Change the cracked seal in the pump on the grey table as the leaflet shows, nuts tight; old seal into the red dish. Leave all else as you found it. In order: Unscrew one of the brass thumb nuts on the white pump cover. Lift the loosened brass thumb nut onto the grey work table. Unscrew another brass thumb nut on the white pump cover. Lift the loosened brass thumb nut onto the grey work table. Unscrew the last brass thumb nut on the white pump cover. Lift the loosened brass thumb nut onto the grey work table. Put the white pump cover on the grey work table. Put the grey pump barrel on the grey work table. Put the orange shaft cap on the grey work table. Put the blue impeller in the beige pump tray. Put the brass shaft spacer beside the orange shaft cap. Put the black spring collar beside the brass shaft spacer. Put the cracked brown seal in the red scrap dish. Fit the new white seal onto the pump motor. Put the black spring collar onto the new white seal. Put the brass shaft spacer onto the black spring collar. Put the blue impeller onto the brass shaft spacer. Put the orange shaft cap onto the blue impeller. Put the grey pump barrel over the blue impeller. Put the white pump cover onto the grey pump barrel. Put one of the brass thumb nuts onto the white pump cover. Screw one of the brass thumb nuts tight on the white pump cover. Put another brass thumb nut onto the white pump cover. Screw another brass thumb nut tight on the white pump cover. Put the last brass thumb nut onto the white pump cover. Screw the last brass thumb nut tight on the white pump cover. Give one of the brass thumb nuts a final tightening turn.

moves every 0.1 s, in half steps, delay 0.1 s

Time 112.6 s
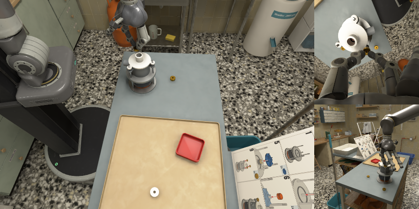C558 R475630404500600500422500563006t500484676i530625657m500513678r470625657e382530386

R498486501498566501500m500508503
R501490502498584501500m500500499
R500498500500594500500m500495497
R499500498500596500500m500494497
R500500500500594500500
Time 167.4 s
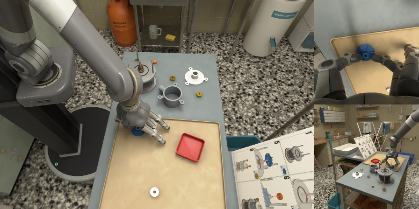C558 R477671329504600499596496472027t500473658i530610668m500524660r470610668e411538371

Ri500511492r500509493
hold
hold
Ri500501499
R500490500
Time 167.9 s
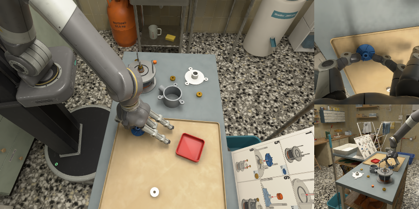C558 R477671329504600499596496472028t500473658i530624657m500525660r470624657e411538371

R500474500
R500452508501498502500
R502436522501498504500
R504424545501494504500
R503420572501484504500
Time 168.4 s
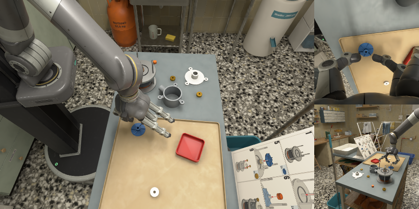C558 R477657334502600500597498475028t500473658i530625657m500525660r470624657e403534375

R503424593501476504500
R503432603501470504500
R505438609501466504500
R505442610501464502500
R505444609501466502500
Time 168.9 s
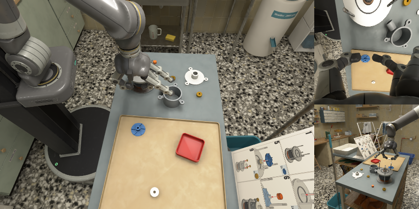C558 R478640359501600500600499500028t500473658i530625657m500525660r470624657e391531381

R504446605501470502500
R506452596501476502500
R504462584502482501500
R504480567502488501500
R501504548
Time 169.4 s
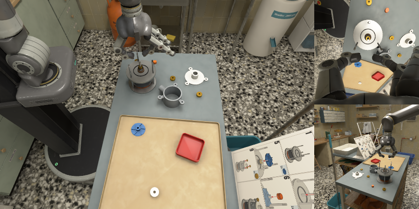C558 R478627387500600500597500524028t500473658i530625657m500525660r470624657e384530385

R502514529
R501514512
R501510502
R500506500
R500504500
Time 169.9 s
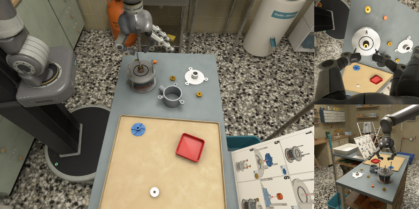C558 R479630391500600500597500524028t500473658i530625657m500525660r470624657e385530385

hold
hold
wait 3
R499516498
R499536498
R500552500
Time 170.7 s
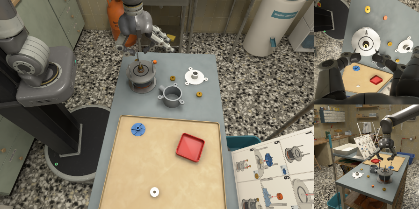C558 R479633391500600500597500524028t500473658i530625657m500525660r470624657e387530385

R500558500
R498556501
R498548501
R500530500
R500516500
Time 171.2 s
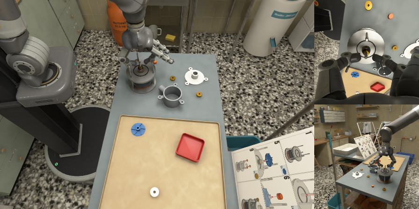C558 R479647391499600500597501524028t500473658i530625657m500525660r470624657e392531386

R499508498
hold
R500500500
hold
hold
Rt500505500m500494500
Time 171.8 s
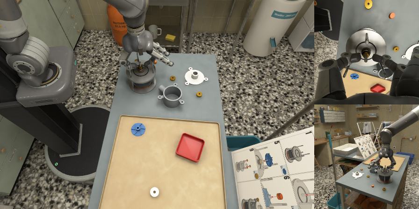C558 R479649391500600500597500524028t500473658i530625657m500525660r470624657e393531386

hold
hold
Rt500503500m500494500
Rt500503500m500494500
Rt500503500m500494500
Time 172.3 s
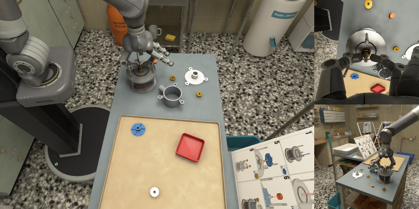C558 R479649391500600500597500524015t500478658i530625657m500517661r470624657e393531386

Rt500504499m500494499
Rt500504499m500494499
Rt500500499m500499499
Rt500502498i500498502m500496497
R500502500t500504497i500493506m500492495r500496504
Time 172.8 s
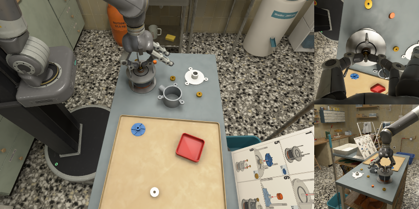C558 R479649391500600500597500524009t500480658i530625657m500513660r470624657e393531386

Rt500506497m500490495r500491507
R500492500i500492506r500491507
R500476500i500492506r500492506
R500456500i500492506r500492506
R500438500i500492505r500492505
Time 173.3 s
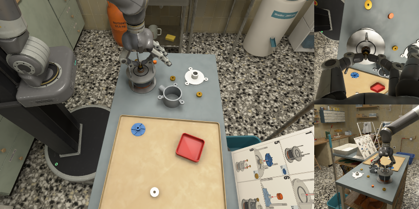C558 R479645391500600500597500524009t500480658i530614665m500513660r470614665e392531386

R501430502i500492505r500492505
R504430505500498500500i500492505r500492505
R520444521500492500500i500492505r500492505
R541468543499484502500i500492505r500492504
R561490564499470502500
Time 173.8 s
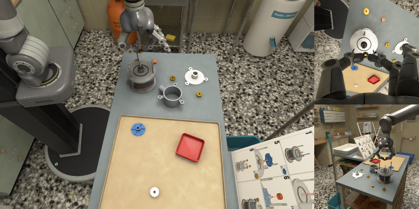C558 R483627396500600500595500530009t500480658i530601674m500512660r470601674e389530386

R575504577500458500500
R576522581501448498500i500499500r500496501
R573546575503440495500e581524509
R561572564505438495500
R544596546507438494500i500498500
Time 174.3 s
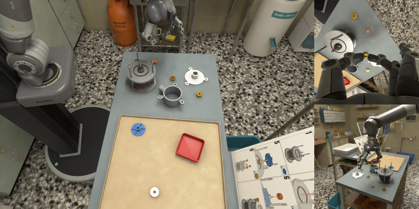C558 R502637416501600501568499573009t500480658i530598675m500512660r470594676e412537389

R529608531507442494500
R517606518507450494500i500497501
R511598509509460493500
R505586503509472495500
R500570500507482496500
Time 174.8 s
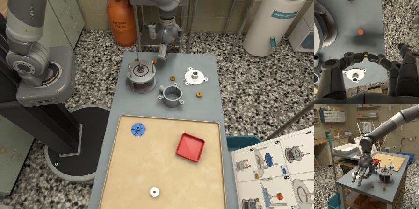C558 R508664422502600508531492595009t500480658i530595676m500512660r470594676e427544388

R499556498507492496500
R499538498
R499524498
R499512498
hold
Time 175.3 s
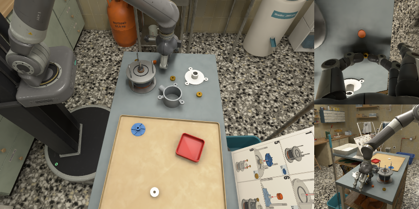C558 R508674422503599511527488596009t500480658i530595676m500512660r470594676e430547387

R500502500
R500502500502500499500
hold
hold
hold
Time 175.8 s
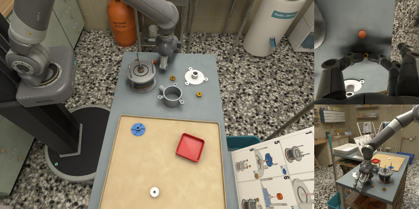C558 R508674422503599512527487595009t500480658i530595676m500513660r470594676e431547386

Rt500503498m500495497
Rt500500501m500499500
Rt500498500m500502500
Rt500497500m500503500
Rt500495500m500505500
Rt500491500i500511494m500511500r500511495
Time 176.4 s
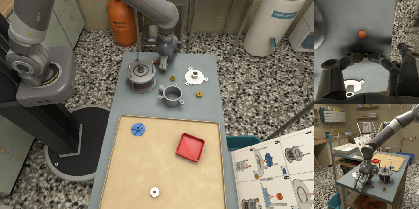C558 R508675422503599512527487595013t500479658i530595676m500514660r470594676e431547386

Rt500491500i500517491m500512500r500517491
Rt500494500i500517491m500510500r500521488
Ri500515490r500519487
Ri500514490
Ri500511491r500509493
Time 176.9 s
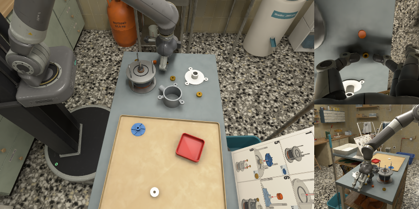C558 R508675422503599512527487595033t500470658i530613666m500527660r470615664e431547386

Ri500507494
Ri500502498
R500498500
R500490500498500501500i500503497
R501474502494500502500i500505496
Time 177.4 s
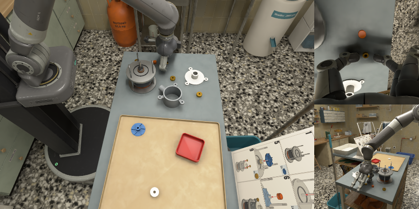C558 R508674422503599512527488595035t500470658i530621660m500528660r470624657e430547387

R498452501492506502500
R498430499492516502500
R495412495492528502500
R493394491491540505500
R483386484491552507500
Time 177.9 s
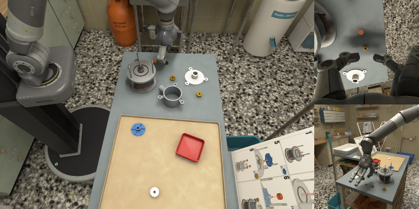C558 R507656421503600505543494590035t500470658i530623658m500528660r470624657e420541390

R474386474493560506500
R462396459495562505500
R447414442497562505500
R433440429499558502500
R427464423501552502500
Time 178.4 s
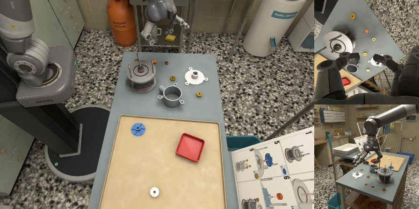C558 R496628410501600500585499553035t500470658i530624658m500528660r470624657e400533388

R432484425501542502500
R440496433499530502500
R453508449499520502500
R467522463
R482526478
